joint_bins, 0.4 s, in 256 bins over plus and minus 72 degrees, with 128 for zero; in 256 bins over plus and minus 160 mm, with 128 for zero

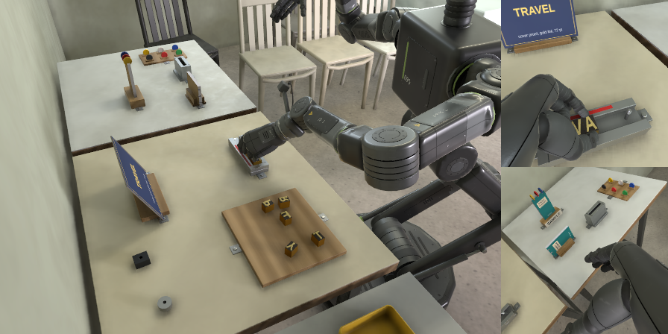R joints 12 68 49 130 -95 102 -87, 366 -382 290, 40 64 -66, 68 -69 -25, 96, tips 15 -12 123, 21 106 124, 4 106 125, -13 107 122, -28 104 102. L joints 93 29 -104 108 32 -58 129, 545 -8 40, 16 -54 -83, -96 -29 0, 10, tips 15 -30 124, 15 -66 125, 6 -45 63, -10 -43 56, -22 -42 51. Torso joints 218. Base. Camera 665 871 694, -11 -77 -63, -99 14 0

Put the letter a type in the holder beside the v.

128 128 128 128 128 128 128 255 128 128 128 128 128 128 128 128 128 128 128 128 128 128 128 128 128 128 128 128 128 128 32 127 137 130 127 118 130 128 128 128 128 128 128 128 128 128 128 128 128 128
